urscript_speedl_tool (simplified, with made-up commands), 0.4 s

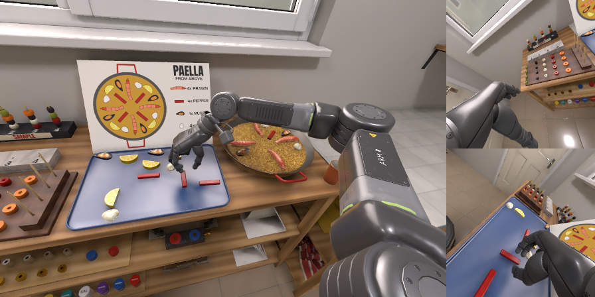R -66 425 404, 1 100 0, -98 1 -21, 27, tips 14 26 124, 24 68 125, 6 68 126, -10 40 66, -21 39 60. L -546 242 -45, 0 100 0, 62 0 -78, 96, tips 15 12 123, 21 -106 124, 4 -106 125, -13 -107 122, -28 -104 102. Base. Head -39 34. Camera 482, 6 65 76, 100 -10 0

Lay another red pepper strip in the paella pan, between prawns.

right: speedl(in_tool([0.013, 0.024, 0.004, 0.01, -0.01, -0.04]), a=5)
right: rq_move(185)
right: set_thumb([0.000, 0.000, 0.000])
right: set_index([0.000, 0.000, 0.000])
right: set_middle([0.000, 0.000, 0.000])
right: set_ring([0.000, 0.000, 0.000])
right: set_little([0.000, 0.000, 0.000])
left: speedl(in_tool([0.000, 0.001, 0.000, 0.00, 0.00, 0.00]), a=5)
left: rq_move(0)
left: set_thumb([0.000, 0.000, 0.000])
left: set_index([0.000, 0.000, 0.000])
left: set_middle([0.000, 0.000, 0.000])
left: set_ring([0.000, 0.000, 0.000])
left: set_little([0.000, 0.000, 0.000])
set_base([0.000, 0.000, 0.000])
set_head([0.00, 0.00])
